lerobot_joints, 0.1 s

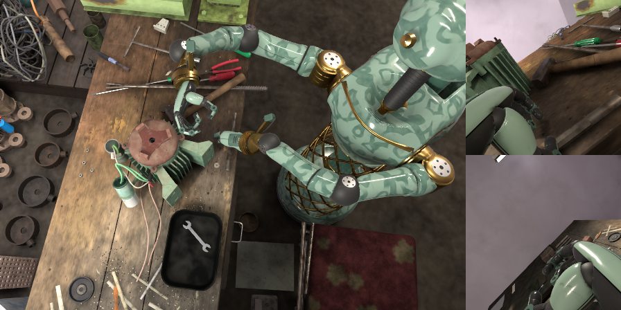R joints 101 62 108 66 -25 -65 36, 454 -204 323, -17 98 0, 98 17 -10, 17, tips 14 19 91, 15 60 92, 6 37 62. L joints 100 -20 75 65 84 37 -126, 370 -239 34, -12 -24 -96, -70 71 -9, 16, tips 14 -19 90, 14 -60 92, 5 -37 62. Torso joints 541. Camera 594 68 1023, -19 -25 -95, -79 61 0
{"right_j1.pos": 101.3, "right_j2.pos": 62.0, "right_j3.pos": 107.6, "right_j4.pos": 66.0, "right_j5.pos": -24.9, "right_j6.pos": -65.5, "right_j7.pos": 36.4, "right_grip.pos": 20, "right_thumb_x.pos": 14.2, "right_thumb_y.pos": 19.1, "right_thumb_z.pos": 90.8, "right_index_x.pos": 14.5, "right_index_y.pos": 59.6, "right_index_z.pos": 92.0, "right_middle_x.pos": 5.6, "right_middle_y.pos": 36.7, "right_middle_z.pos": 61.9, "left_j1.pos": 100.4, "left_j2.pos": -20.0, "left_j3.pos": 75.4, "left_j4.pos": 64.6, "left_j5.pos": 84.5, "left_j6.pos": 37.5, "left_j7.pos": -126.3, "left_grip.pos": 20, "left_thumb_x.pos": 13.7, "left_thumb_y.pos": -19.2, "left_thumb_z.pos": 90.4, "left_index_x.pos": 13.9, "left_index_y.pos": -59.7, "left_index_z.pos": 91.6, "left_middle_x.pos": 4.8, "left_middle_y.pos": -36.7, "left_middle_z.pos": 62.4, "t1.pos": 540.9}

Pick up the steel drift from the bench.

{"right_j1.pos": 101.3, "right_j2.pos": 62.0, "right_j3.pos": 107.6, "right_j4.pos": 66.0, "right_j5.pos": -24.9, "right_j6.pos": -65.5, "right_j7.pos": 36.4, "right_grip.pos": 21, "right_thumb_x.pos": 14.2, "right_thumb_y.pos": 18.9, "right_thumb_z.pos": 90.8, "right_index_x.pos": 14.6, "right_index_y.pos": 59.7, "right_index_z.pos": 92.0, "right_middle_x.pos": 5.6, "right_middle_y.pos": 36.7, "right_middle_z.pos": 62.0, "left_j1.pos": 98.3, "left_j2.pos": -20.2, "left_j3.pos": 73.6, "left_j4.pos": 64.2, "left_j5.pos": 83.2, "left_j6.pos": 36.1, "left_j7.pos": -125.7, "left_grip.pos": 20, "left_thumb_x.pos": 13.8, "left_thumb_y.pos": -19.2, "left_thumb_z.pos": 90.5, "left_index_x.pos": 13.5, "left_index_y.pos": -59.8, "left_index_z.pos": 91.2, "left_middle_x.pos": 4.7, "left_middle_y.pos": -36.7, "left_middle_z.pos": 61.8, "t1.pos": 540.9}
